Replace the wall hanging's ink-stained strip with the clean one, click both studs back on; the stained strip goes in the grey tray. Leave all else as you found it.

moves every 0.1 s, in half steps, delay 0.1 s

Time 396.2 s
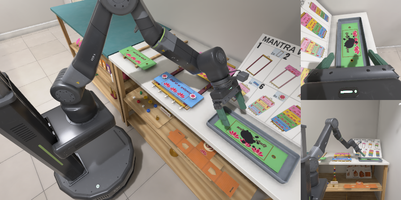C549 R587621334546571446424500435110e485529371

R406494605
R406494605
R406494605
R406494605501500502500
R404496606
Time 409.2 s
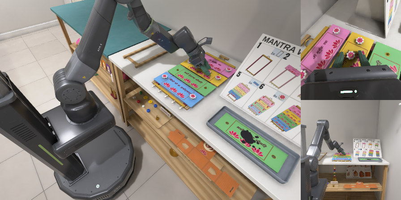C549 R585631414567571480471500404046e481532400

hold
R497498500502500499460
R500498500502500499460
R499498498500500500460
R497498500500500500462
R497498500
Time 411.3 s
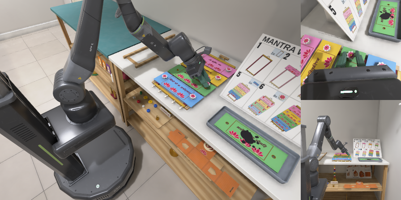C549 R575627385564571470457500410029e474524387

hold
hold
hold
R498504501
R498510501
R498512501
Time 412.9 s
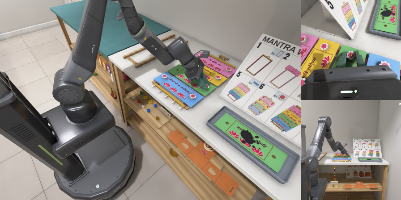C549 R575631385565570469456501410029e477526387

R497494500
hold
hold
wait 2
R497498500499500498518
hold
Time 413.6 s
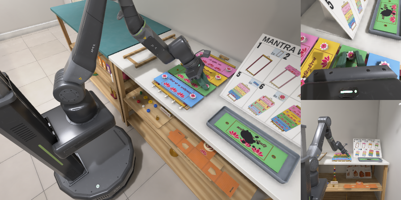C549 R575631385563571469456500410029e476525387

R497498500500500500500
hold
R498498501
hold
R497498500
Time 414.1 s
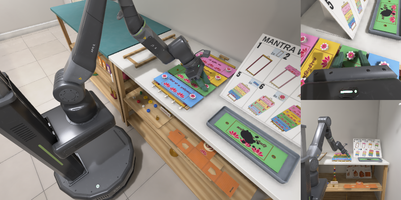C549 R575631385564571469456500410047e476525387

R497488500
R498478501
R497466512500498500500
R494462526500494500500
R493468555500490500500
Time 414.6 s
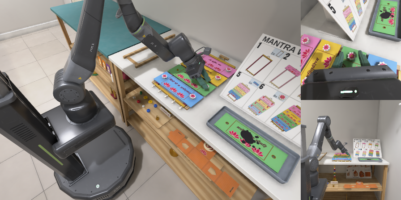C549 R575627386564571470457500410047e474524387

R493480582500486500500
R489492604500482500500
R488500613500480500500
R487502611500480500500
R488502600500482500500
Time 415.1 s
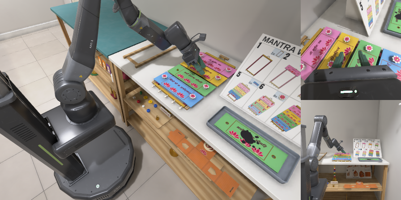C549 R573623408567571478469500405047e469523394

R491500573502488499500
R494500546502492499500
R496500522
R498498511
hold
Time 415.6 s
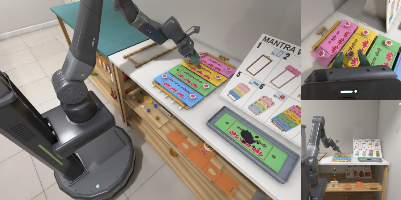C549 R572623425569571485479500402047e469525401

hold
hold
R500504497
R505512496
R510522497
R512526496
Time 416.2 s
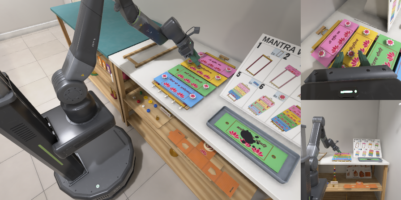C549 R572625426569571485479500402047e470526401

R512526496
R508522497
R503514498
R499508498
hold
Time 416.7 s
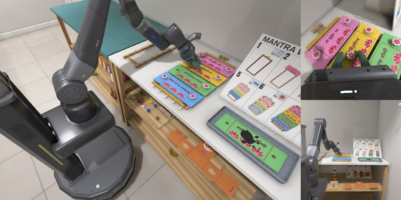C549 R575631425569571485479500402047e475529403

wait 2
R499498498500500500460
R499498498500500500460
R500498500500500500460
hold
R497498500500500500468
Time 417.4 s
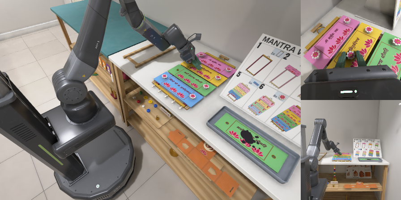C549 R575631425569571485479500402029e475529403

hold
R497494500
R500486500
R492476499
R479470495
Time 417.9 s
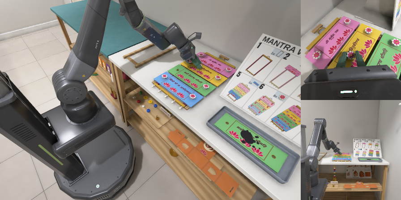C549 R575629425569571485479500402028e474529403

R457474492
R435482488500498500500
R415492485
R404498483
R409504484
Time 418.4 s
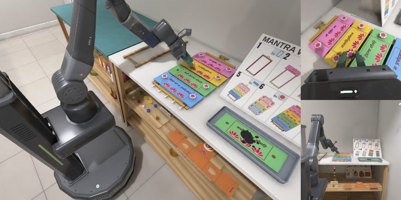C549 R560625423569571486480500402028e464522398

R423508486
R449510490
R474510494
R492508499
R497504500
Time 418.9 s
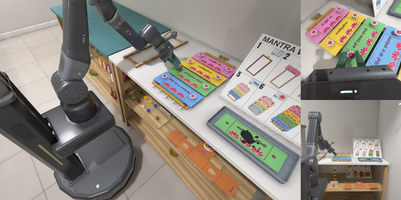C549 R545627420569571486480500402028e456517395

R499502498
R499500498
hold
hold
R499504498
R500510500
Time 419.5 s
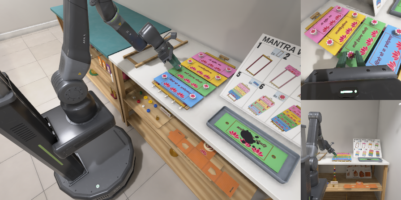C549 R545628420569571486480500402028e456517395

R500512500
R499512498
R499512498
R499512498
R497512500
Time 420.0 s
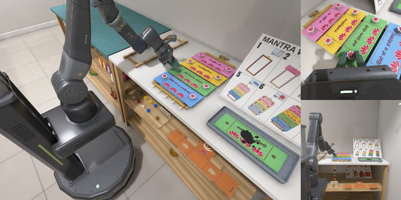C549 R545631420569571486480500402028e458519396

R497518500500498500500
hold
hold
R499510498
R499504498
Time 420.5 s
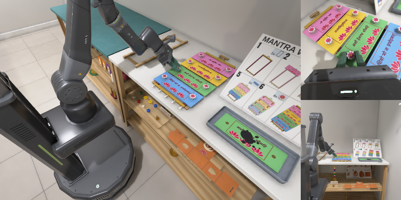C549 R545631420571569487481501402028e459519396

R499498498
R499494498
R499492498
hold
R497496500
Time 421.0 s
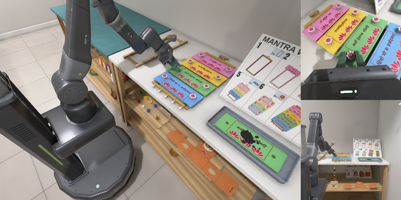C549 R545631420569571487481501402028e458519396

hold
hold
R499500498
R499500498500500500518
R499500498
hold
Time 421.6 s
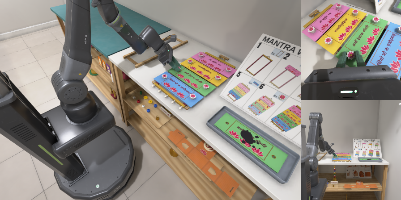C549 R545631420569571487481501402028e458519396

hold
hold
hold
R498498501
R498490501
R499478498
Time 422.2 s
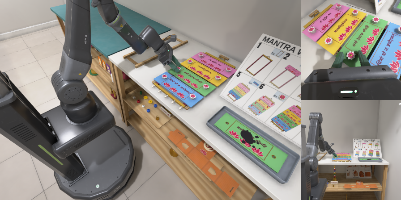C549 R545631420569571487481501402046e458519396

R494456492
R488436484500500500534
R478416474
R471406464
R468404456
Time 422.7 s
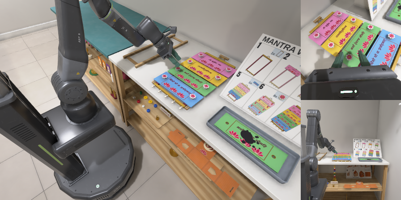C549 R544620418569571487481501402047e448513389

R470410458
R477432468
R484456477
R493478487
hold
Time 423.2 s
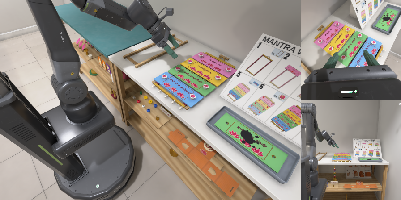C549 R536598408569571487481501402080e429509376

R500500500
hold
hold
hold
R500500500
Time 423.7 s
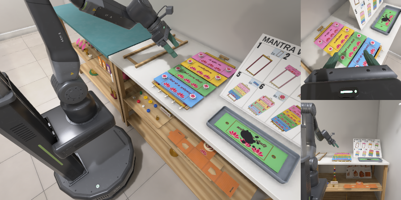C549 R536597407569571487481500402080e429509376

hold
hold
hold
hold
hold
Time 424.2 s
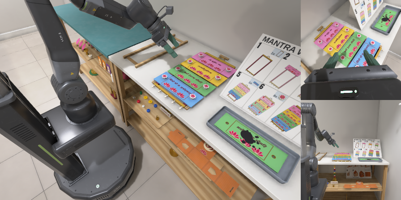C549 R536597407569571487481500402080e429509376

done
